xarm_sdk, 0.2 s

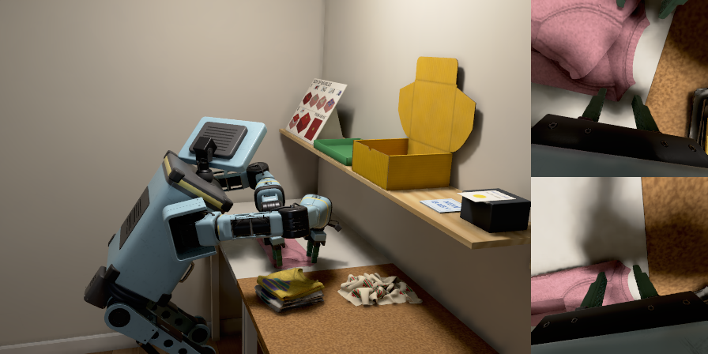R 543 -125 836, -9 6 -99, 1 -100 -7, 47. L 407 -123 836, 15 7 -99, 0 -100 -7, 47. Base. Camera -89 -1858 1636, 24 94 -25, 97 -24 1
right.set_servo_cartesian([543.1, -124.8, 835.7, -176.2, 5.1, 0.7])
right.set_gripper_position(363)
left.set_servo_cartesian([406.7, -123.1, 836.4, -175.9, -8.6, -0.9])
left.set_gripper_position(359)
base.move(0.0, 0.0, 0.0)

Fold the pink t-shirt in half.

right.set_servo_cartesian([543.4, -123.8, 823.4, -176.2, 5.1, 0.7])
left.set_servo_cartesian([406.4, -123.2, 824.3, -175.9, -8.6, -0.9])
base.move(0.0, 0.1, 0.0)
